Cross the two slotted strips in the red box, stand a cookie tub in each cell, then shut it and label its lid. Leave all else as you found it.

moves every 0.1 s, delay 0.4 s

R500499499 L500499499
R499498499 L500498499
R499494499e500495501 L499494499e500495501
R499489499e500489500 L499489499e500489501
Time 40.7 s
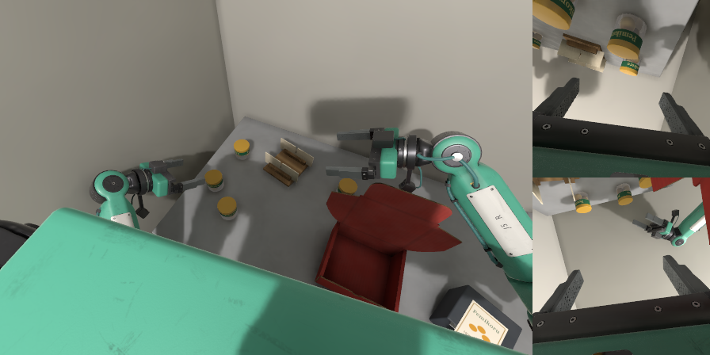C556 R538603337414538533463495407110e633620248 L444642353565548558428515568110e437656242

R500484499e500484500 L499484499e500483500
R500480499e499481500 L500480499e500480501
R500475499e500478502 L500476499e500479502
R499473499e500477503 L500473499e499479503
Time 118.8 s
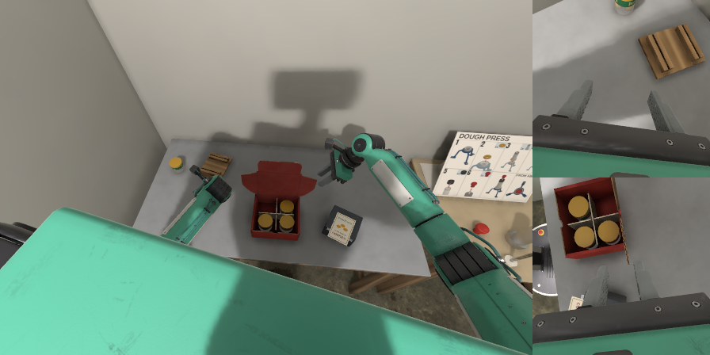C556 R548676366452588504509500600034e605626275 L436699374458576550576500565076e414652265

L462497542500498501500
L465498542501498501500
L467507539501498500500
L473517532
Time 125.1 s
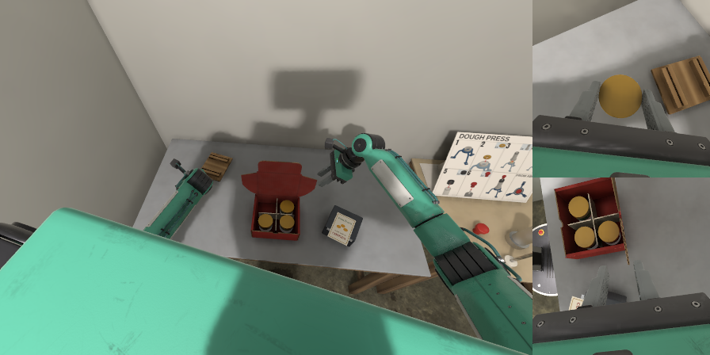C556 R548676366452588504509500600034e605626275 L422698377454574549573500568057e408650266

L552495475500502500500e529507492
L553495478e532507496
L554496482500501500500e535506500
L556497486500502500500e537505503
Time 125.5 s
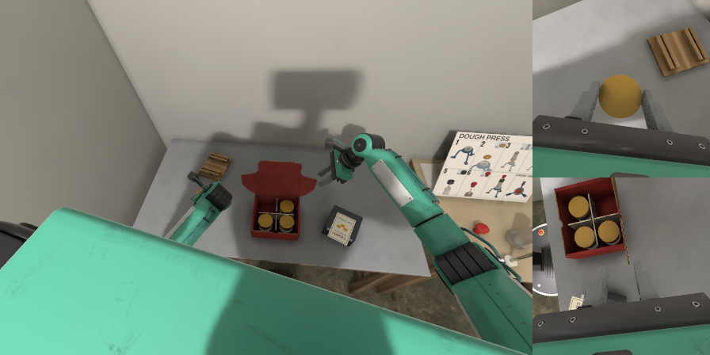C556 R548676366452588504509500600034e605626275 L441695362455574550574499567057e415653257

L557498491500502500500e539503507
L556498494500502500500e541502510
L557498499e543500514
L556500502500502500500e543498517
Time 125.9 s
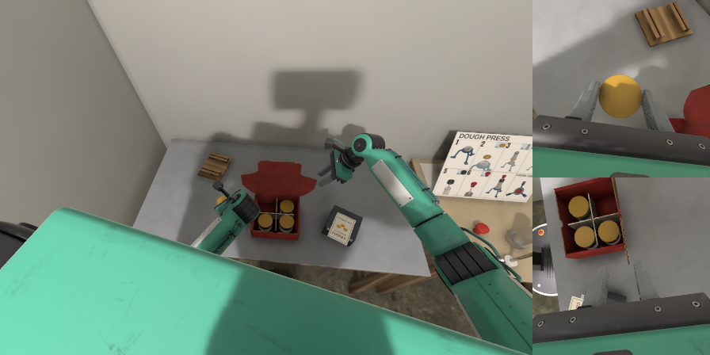C556 R548676366452588504509500600034e605626275 L463694353456574551576500565057e427656254

L556500507e544495520
L553501508500502500500e542493520
L533500505
L511499501
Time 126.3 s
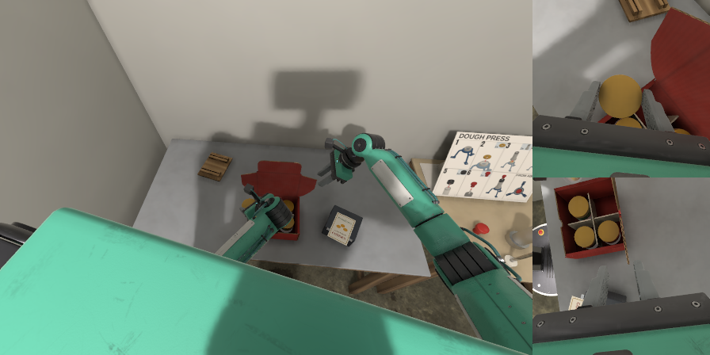C556 R548676366452588504509500600034e604626275 L487693350457574552577500563057e444657257

hold
L497499499
hold
hold
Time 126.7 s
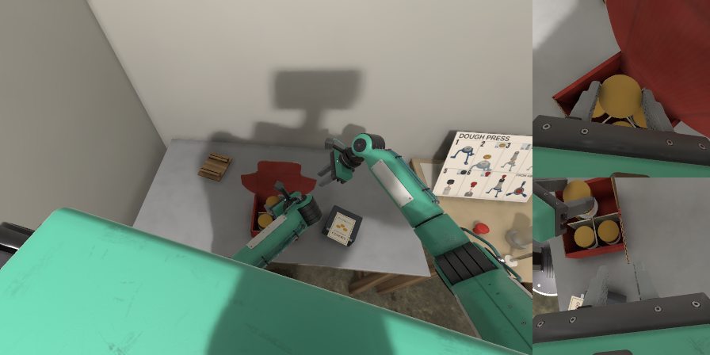C556 R548676366452587504509500600034e604626275 L507694353458574553579501562057e459654264

L499500500
L498501501
hold
hold
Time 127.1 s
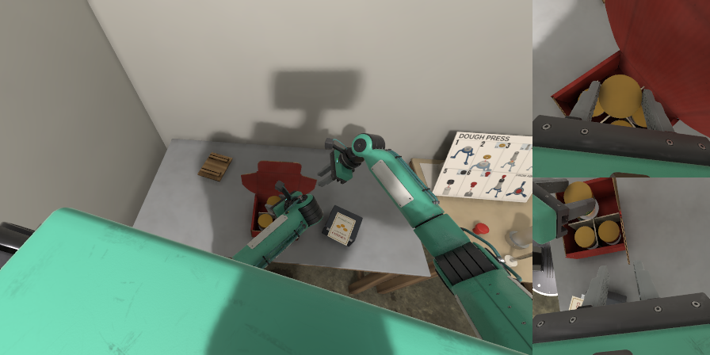C556 R548676366452587504509500600034e605626275 L507694353458574553579500562057e460654264

hold
L489500512500500499500
L480502525
L480506525
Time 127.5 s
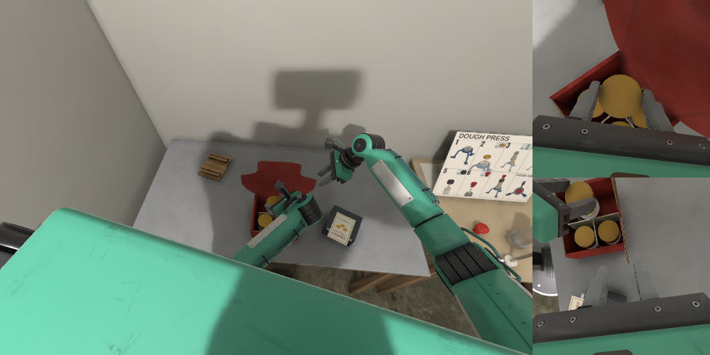C556 R548676366452587504509500600034e604626275 L507695354458574553579500562057e460654264

L487510515
L494517506
L498523501
L499529499
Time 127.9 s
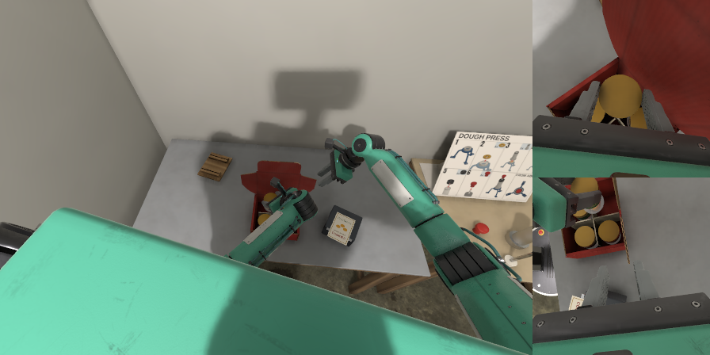C556 R548676366452587504509500600034e604626275 L503695359459574553579500562057e458654267

L500531499
L500528499
L500523499e502498508
L499515499
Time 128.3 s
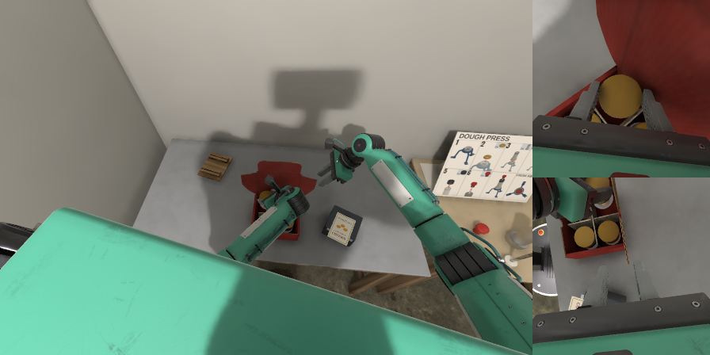C556 R548676366452587504509500600034e604626275 L500703363459574553579500562057e457654269

L499508499500500500510
L500503499500500500505
L500500499
hold
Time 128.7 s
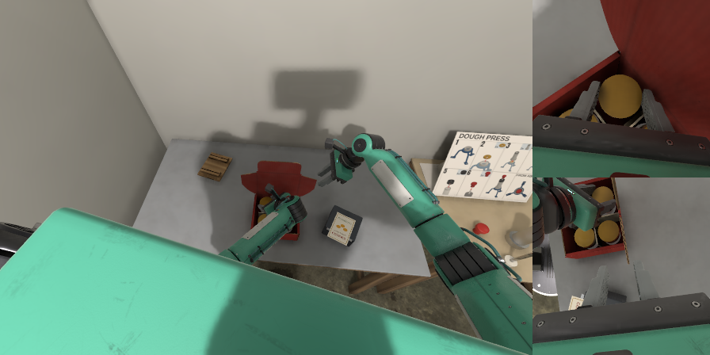C556 R548676366452587504509500600034e604626275 L500715363459574553579500562057e458654271

hold
hold
hold
hold
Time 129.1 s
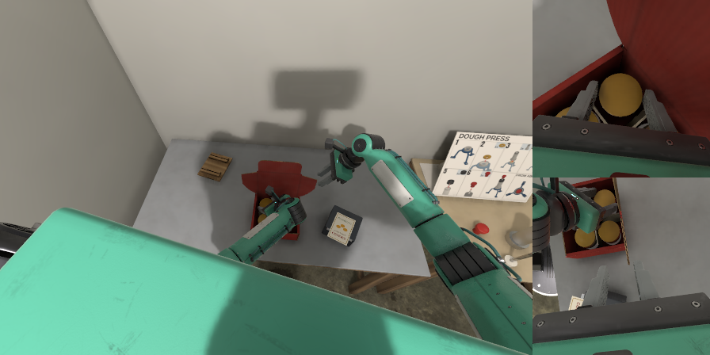C556 R548676366452587504509500600034e604626275 L500717363459574553579500562062e458654271

hold
L499498499
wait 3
L500485499
L500469498500501499500
L503459493500506497500
L505458488500513494500
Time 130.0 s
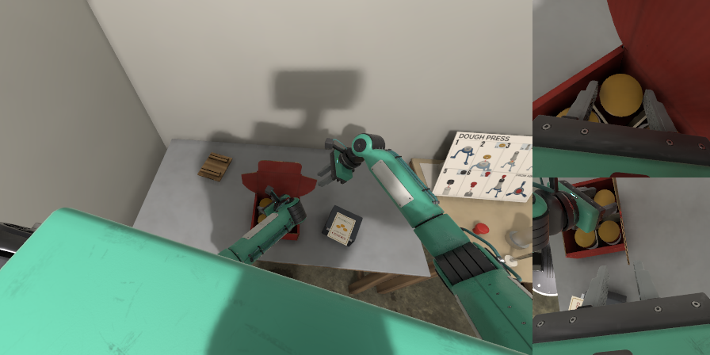C556 R548676366452587504509500600034e604626275 L500717363459574553579500562062e458654271

L505464486501521491500e461506483
L503472487501527489500e449504487
L502477488502530489500e444501492
L504477489503530489500e443497498
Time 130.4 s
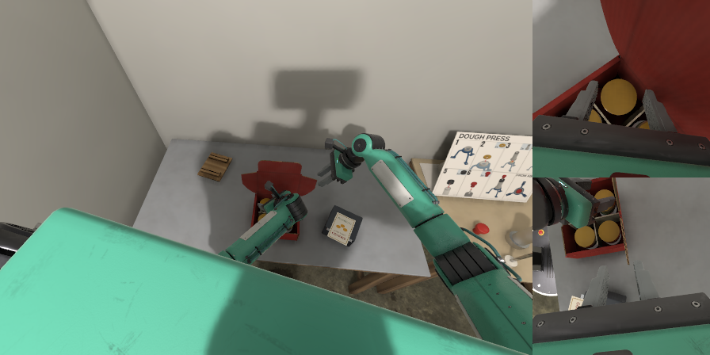C556 R548676366452587504509500600034e604626274 L501706362462575554581498559062e455655268

L505476489504530490500e442492504
L505475488505530491496e442487511
L504473487507531493500
L504472486508531495500
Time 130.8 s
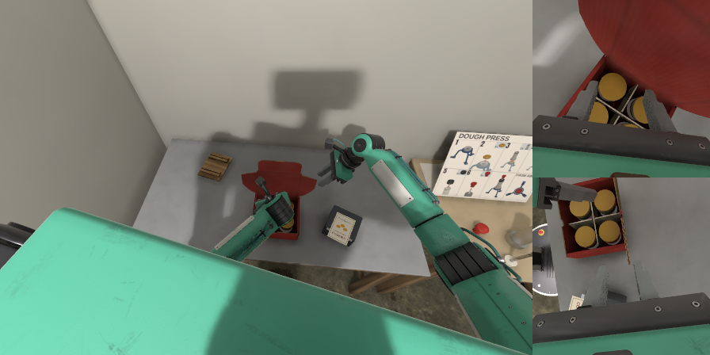C556 R548676366452587504509500600034e604626275 L503693357494577563595485527062e436656262

L503471485509530498500
L502470485511530502500
L500470485512529507496
L499470487511527511500e467467545
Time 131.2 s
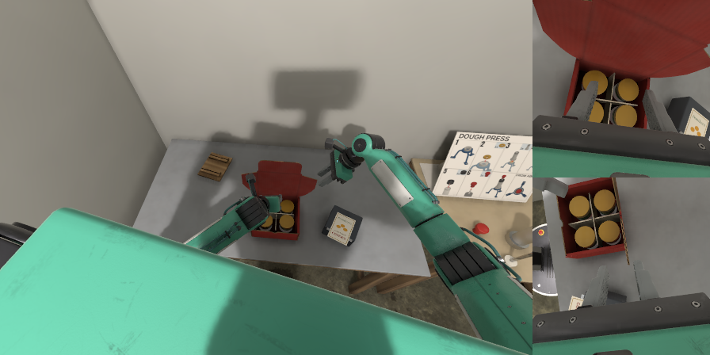C556 R548676366452587504509500600034e604626275 L505683351532571563595473483062e412651265

L496471493509526516496
L494474500506525519500
L492476509503525520496
L490478516499526520500
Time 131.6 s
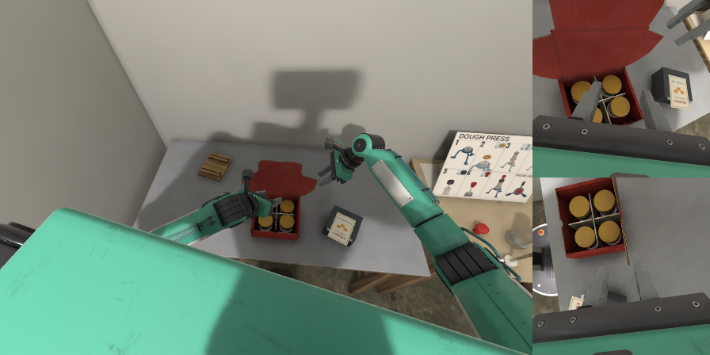C556 R548676366452588504509500600034e605626275 L506670345555564554579481441054e392641276

L488479525496526519496
L488479532495526517500
L488480539493526516496
L490482543492525514500
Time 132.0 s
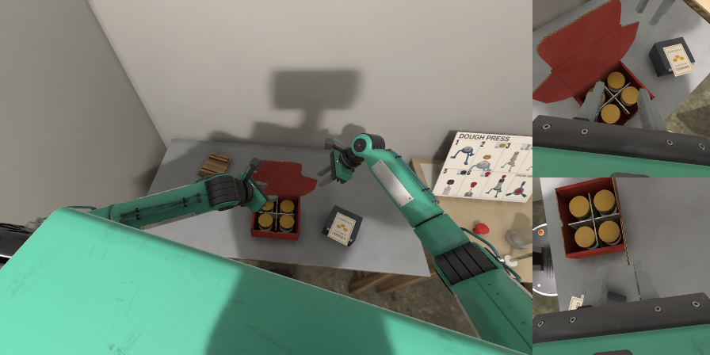C556 R548676366452588504509500600034e605626275 L504660344555573540554505416046e384626298

L495491541492521511496
L499502534493516509500
L501504519496510505500
L501501506
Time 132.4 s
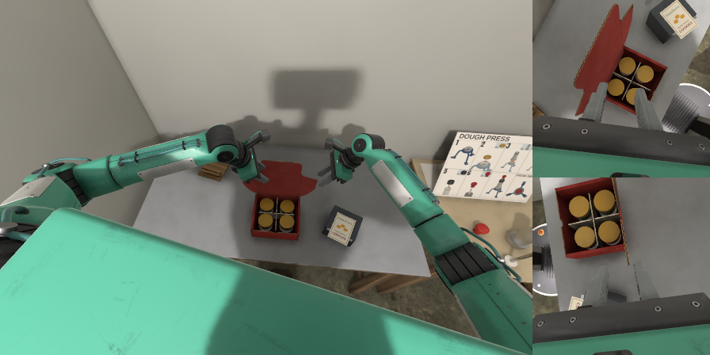C556 R548676366452588504509500600034e605626274 L499652357545588515517508402038e387609319

hold
hold
hold
hold
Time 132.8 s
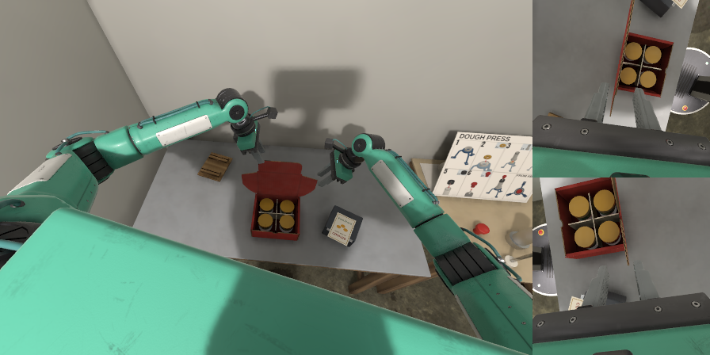C556 R548676366452588504509500600034e605626274 L497651372535594497492499400034e396604329

L502500499
hold
L501499498
hold
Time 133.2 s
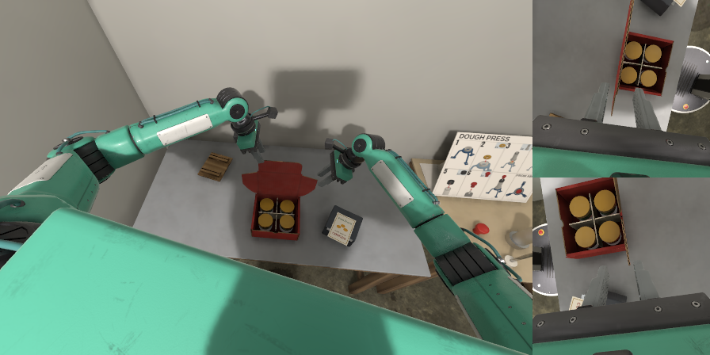C556 R548676366452588504509500600034e605626274 L497651372535594497492500400034e397604330

hold
L501499499
R502500502 L503505499501500501500
R503500508499501500500 L507515499
R501504509498501500500 L510523499501501501496
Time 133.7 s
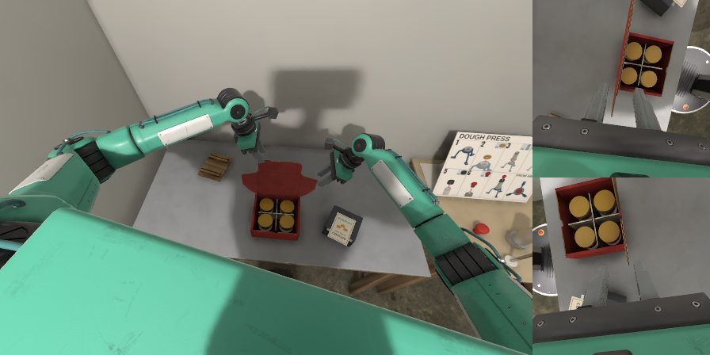C556 R548676366452588504509500600034e605626274 L497651372535594497492500400034e397604329

R495513505 L510526500
R490521501500500500496 L508521499501500500496
R486523499 L505512498
R488519498500500500496 L502504498501500500496
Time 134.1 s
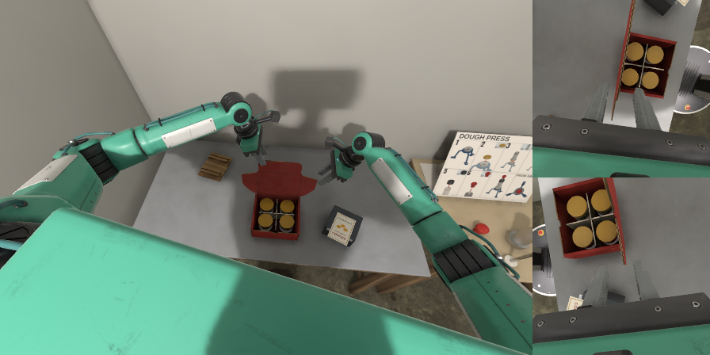C556 R549676369452588504510501600034e604625276 L499656372534594498492501400034e398605330

R493511498
R498504499 L500500499500500500496
hold
L501499499500500500496
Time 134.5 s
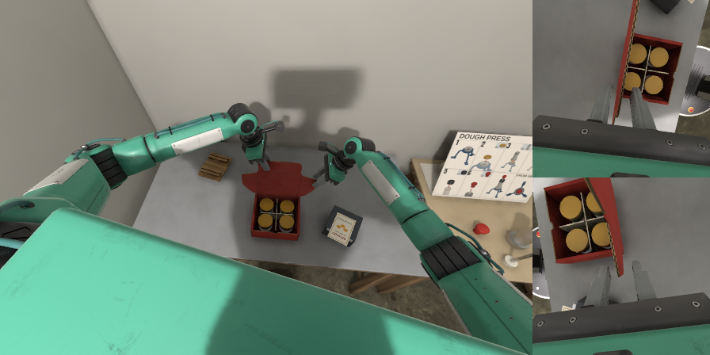C556 R544685369452587503510502600026e599626278 L502663372534594498491501400021e402609329

R501499499501500500496
L500498498500500500497
R500499499500500500496
L500499499500500500497
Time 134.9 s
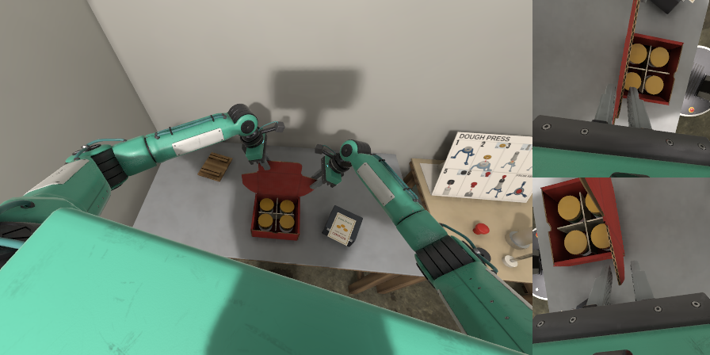C556 R543687369452588503510502600026e597627278 L502664372534594498491501400013e402609329

R500499499500500500496
L501499499500500500497
R501499498500500500496
hold
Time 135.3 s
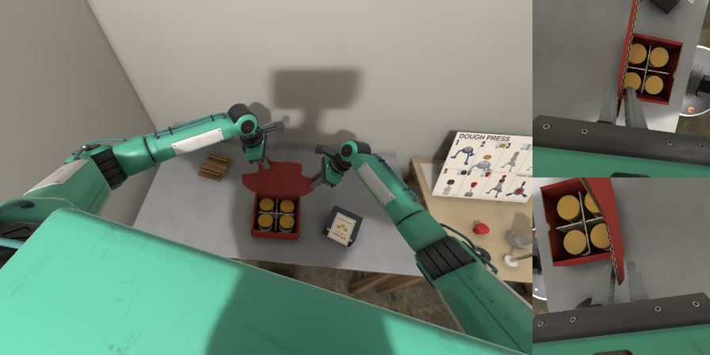C556 R543687369452588503510502600018e597627278 L502664372534594498491501400005e402609329

R501498499500500500497
R500498499
R500499499501500500497 L500499498501500500506
hold
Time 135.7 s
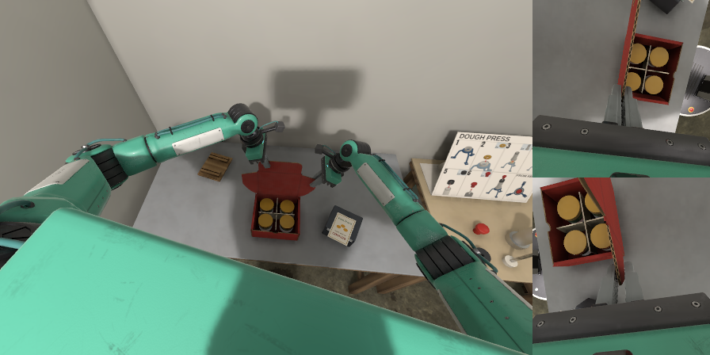C556 R543687369452588503510502600010e597627278 L502664372534594498491501400002e402609329

L501499498500500500500
hold
hold
R500499499500501500506 L500500496511500499500
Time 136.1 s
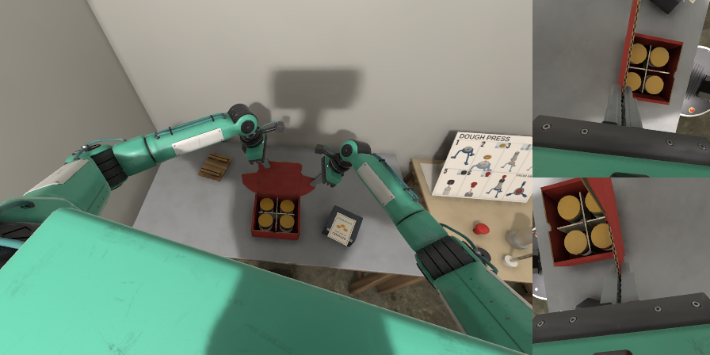C556 R543687369452588503509502600002e597627278 L502664372534594499491502400002e402609329

L499501493523500499500
R500499498500500500500 L498503489532500498500
L499505488536500498500
L499506489537500497500
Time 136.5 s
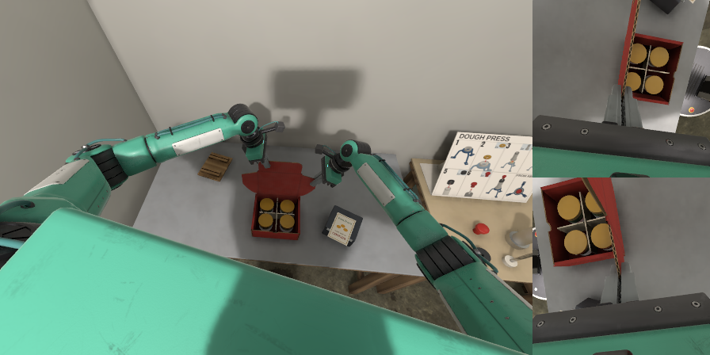C556 R543687369452588503509502600002e597627278 L502664372534594500491503400002e402609329

L499507491536500497500
L499508492535500498500
L499508494534500498500
L499509495533499497500
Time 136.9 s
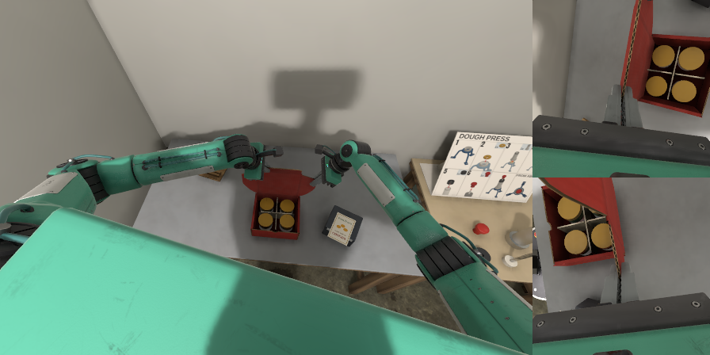C556 R543687370452588504510501600003e597627278 L502665368537583542492548413002e394613321

L499508495533499497500
L499509496533499498500e510525471
L500509497533499498500e514515491
L500509498534500498500e520509505
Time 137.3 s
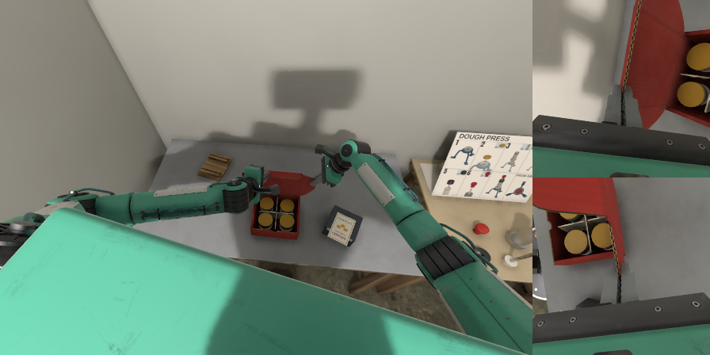C556 R543687370452588503510502600003e597627278 L502668365541551576495584446002e390624306

L501509499537500498500e529513505
L501508499538500498500e537519500
L502506499532500498500
L502504499522500499540
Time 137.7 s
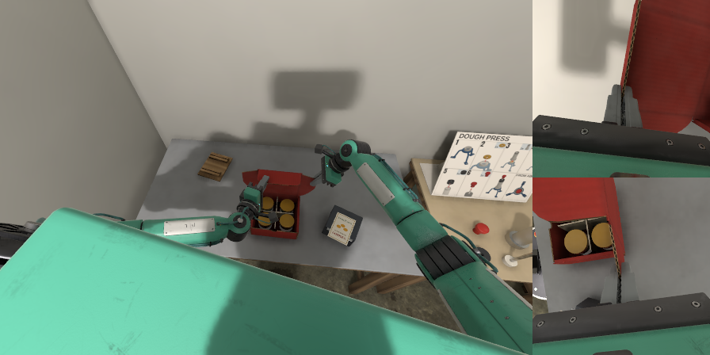C556 R543687370453588503510502600003e597627279 L501672364542509590499600490002e393634295

L501500498507500500540
L500497498492500501529
R500499499500500501500 L498492499474499502500
L497489497462499503500
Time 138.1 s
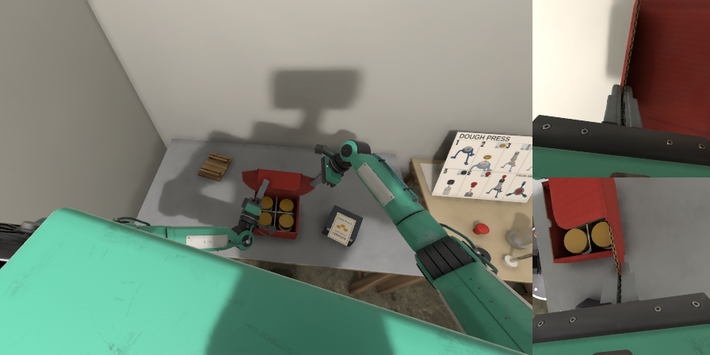C556 R543687369452588503510502600003e597627278 L501676364542465584503593537004e406640295

L498488494461500503500e465491482
L498488494466500503500e477496480
R500499499 L495485491468500503500
L488477481469499503500
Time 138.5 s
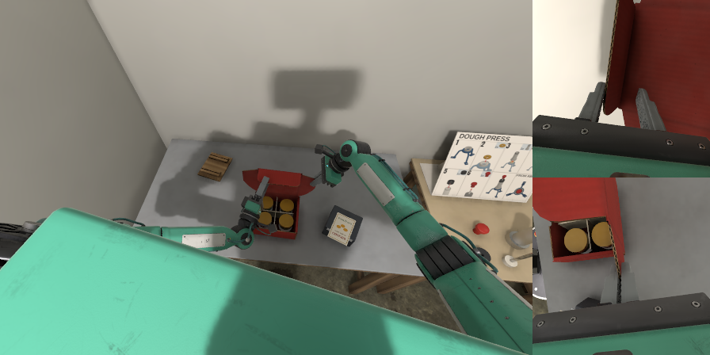C556 R543687370452588503510502600003e597627278 L501675364541483590501598518043e403640294

L477477479473496507500
L463489491482490516500
L454500507488486522496e496486520
L455507516485484522500
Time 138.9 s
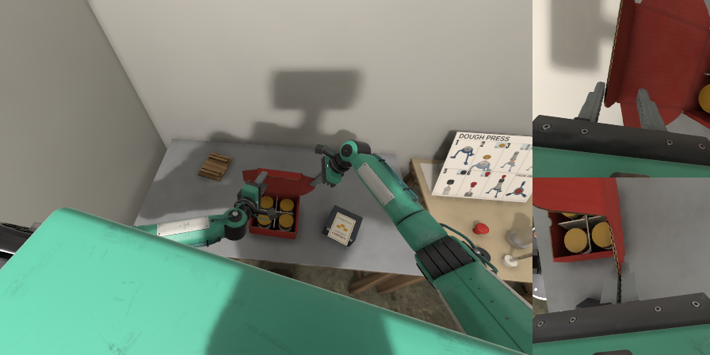C556 R543687370452588503510502600003e597627279 L499668361541530586497595469044e391636289

L462509517479485517496
L473510514473488510500
L482511510470491504500
L489511506469495498500
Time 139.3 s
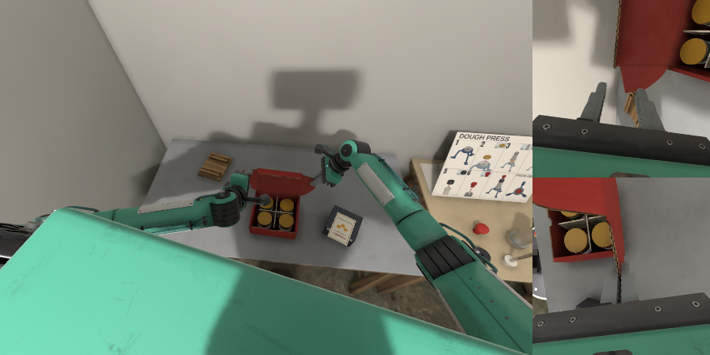C556 R543687370452588503510502600003e597627279 L484664360519558579484582444040e384627295

L493510505469498493500
L496509506470500488500
L500506508473502483497
L503503511477504478500
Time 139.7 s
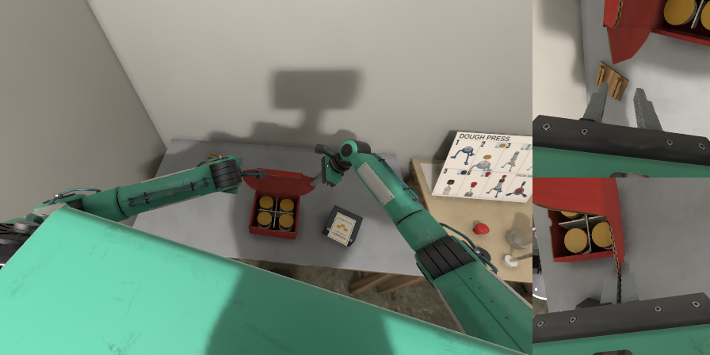C556 R543687370452588503510502600003e597627278 L473668366499585552485552416036e387623304

L506503514481505476500
L509508515485505476500
L511510512490504480500
L508506506495502489500
